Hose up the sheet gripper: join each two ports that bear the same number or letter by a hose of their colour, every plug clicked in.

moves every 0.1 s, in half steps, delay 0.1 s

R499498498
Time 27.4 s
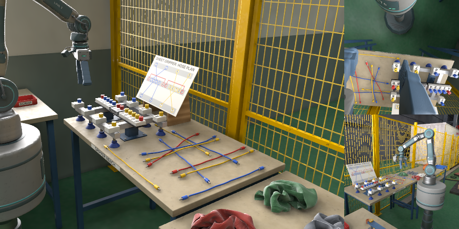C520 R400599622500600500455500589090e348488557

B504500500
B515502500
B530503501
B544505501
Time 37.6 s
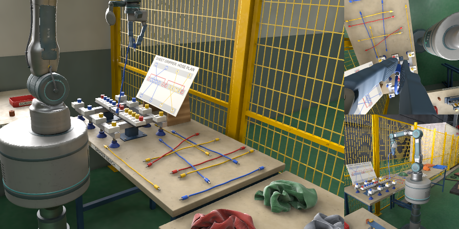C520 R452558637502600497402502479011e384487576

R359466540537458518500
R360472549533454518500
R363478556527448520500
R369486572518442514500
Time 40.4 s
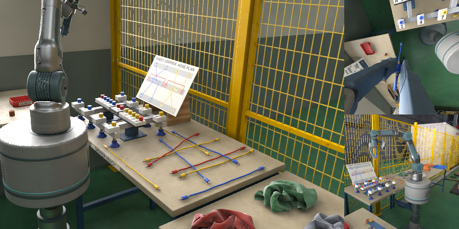C520 R357557706470595496516502401011e379495613

hold
hold
hold
hold
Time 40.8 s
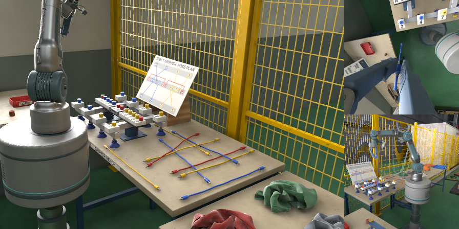C520 R357557706470595496516502401011e379495613

hold
hold
hold
R497540492495500504500
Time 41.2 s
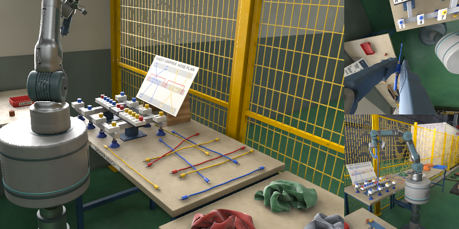C520 R357557706470595496516502401011e379495613

R497584490490500510500
R499622491485500513500
R502632496486502515500
R508638501488504514500
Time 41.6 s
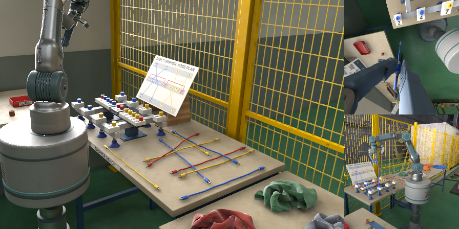C520 R357575705464593489517495402011e380497617

R521634512491504514500
R541626527494502512500
R562616539
R584600548503498500500
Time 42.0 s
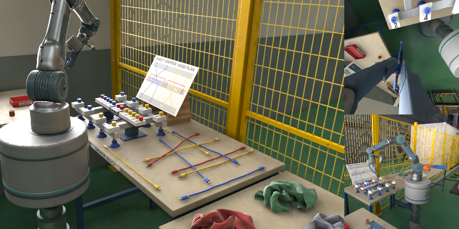C520 R363602709455588484516490402011e384505630

R599586549508494494500
R612574550510490490500
R618566548509488489500
R620564547506488491500
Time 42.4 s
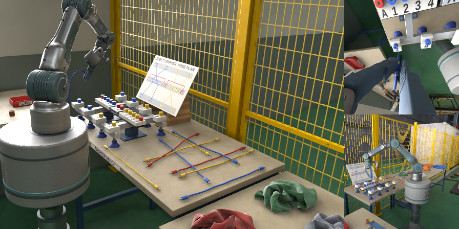C520 R381618718458589485519492402011e393517644

R616562545504488495500
R598560538504488499500
R577554528503490500500
R548546515
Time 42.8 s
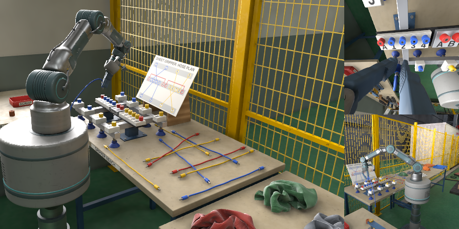C520 R405633729461591483529495404011e404534655

R523536505
R507518500
R500504497
hold
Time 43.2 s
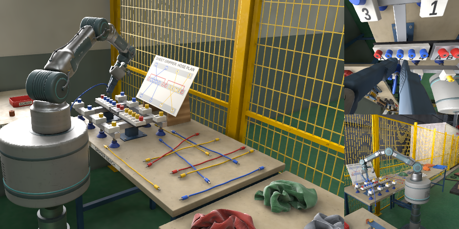C520 R410640730462591483530495405011e408542658

hold
hold
hold
hold
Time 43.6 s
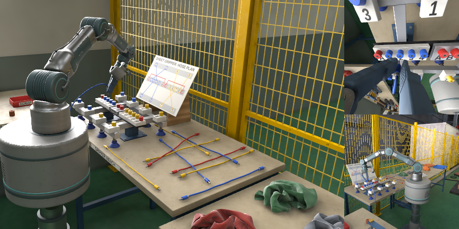C520 R410640730462591483530495405011e408542658

R500496493
hold
hold
hold
R499514498
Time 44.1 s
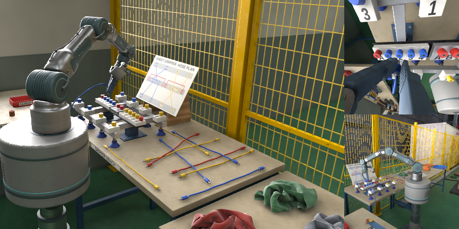C520 R410640730462591483530495405011e408541658

R500528500
R500530500
R499516498
R499508496
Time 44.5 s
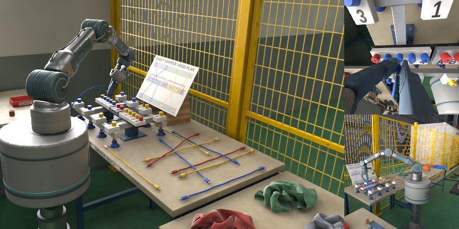C520 R410645731462591483530495405011e409544659

R499506496
R500508497
R498508497
R498506497
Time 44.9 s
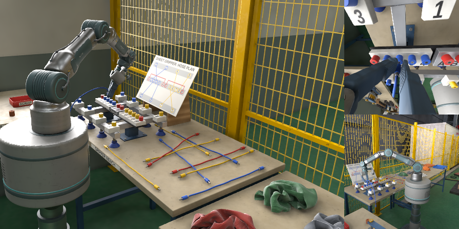C520 R410647730462591483530495405011e409545660

hold
hold
R499510498
R499516498
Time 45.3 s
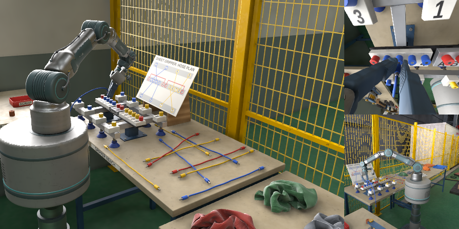C520 R410647730462591483530495405011e409546660

R499518498
R498522497
R498526497502500499500
R498528497
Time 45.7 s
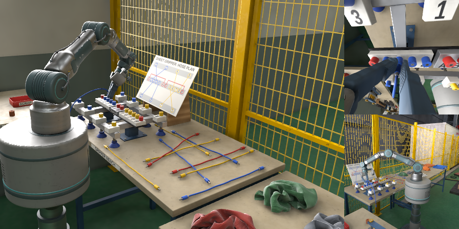C520 R410649730461591483530495405011e410547661

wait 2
R498522497
hold
R498512497
R498504497
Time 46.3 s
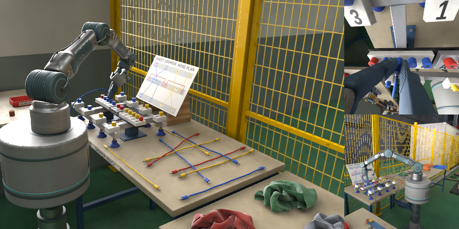C520 R410649730460590484530496405011e410548661

R498496497
R498492497
hold
hold
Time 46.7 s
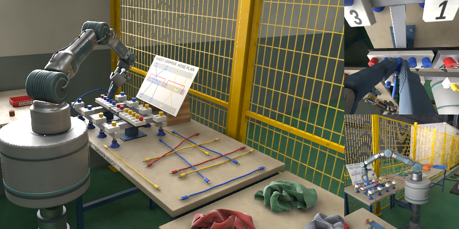C520 R410649730461591483530495405011e409547660

R498492497500500500510
R498492497500500500509
R499492498
hold
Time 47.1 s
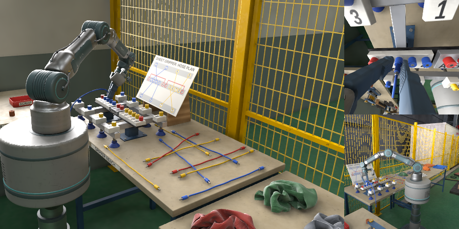C520 R410649730462591483530495405021e409546660

R500496497
R501496494
R511482495500500500504
R524462500
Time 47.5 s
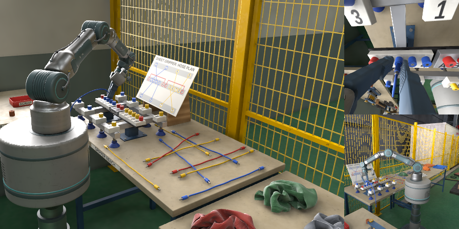C520 R410648730462591483530495405020e409546660

R556448499499504496500
R591448489495508489500
R618460472489512481500
R630474458484518474500
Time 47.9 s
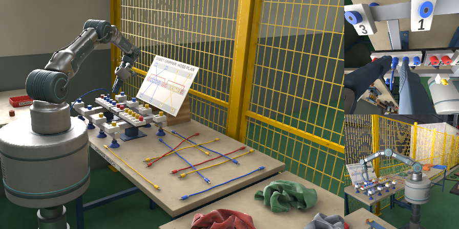C520 R421640730464592483527493404024e413545658

R633488449483522470500
R634494443485524469500
R632500437485524469500
R630502431487524468500
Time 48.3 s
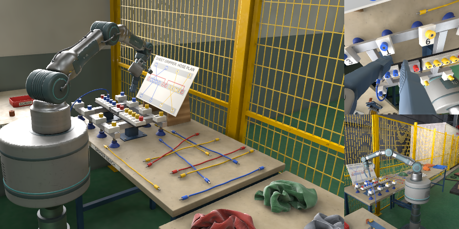C520 R448637722479595477511479403024e422546655

R627506426489524468500
R623508421493524470500
R619512415495522472500
R613516411497522472500
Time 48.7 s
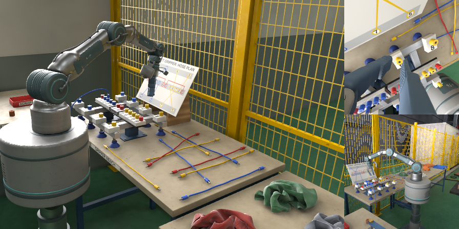C520 R474638709494596473489472404024e430545649

R608520407497522475500
R605522403497522475500
R604524398495520476500
R600524396495520476500
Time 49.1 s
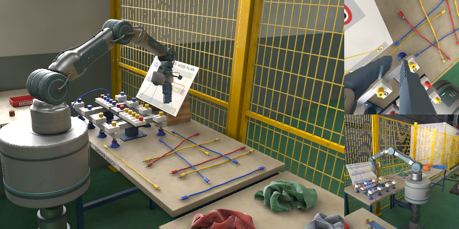C520 R497643691505596471470474408024e438542642

R597522396496520478500
R595522392496520478500
R594522391496520478500
R593522389495522476500
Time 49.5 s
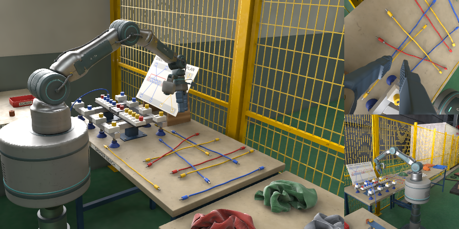C520 R515647674514594468456477413024e446542634

R591520390494522477500
R590518389494522477500
R590520389496520478500
R590520389498520477500
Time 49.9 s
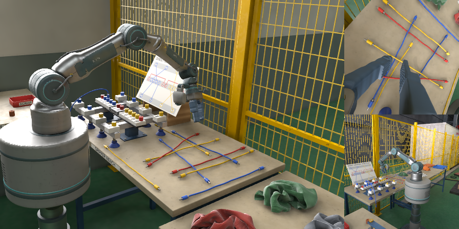C520 R536652649523589462438483423024e455545625

R590518389497518475500
R588516390497518475500
R579514401498516477500
R565512419500512480500
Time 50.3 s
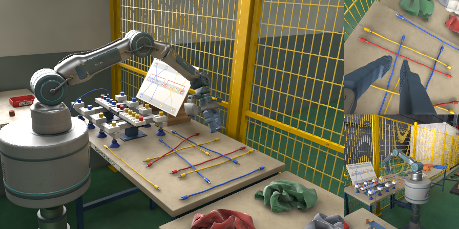C520 R555656628530585457426492433024e463551616

R540508446499506486500
R517502476499502491500
hold
R497498502
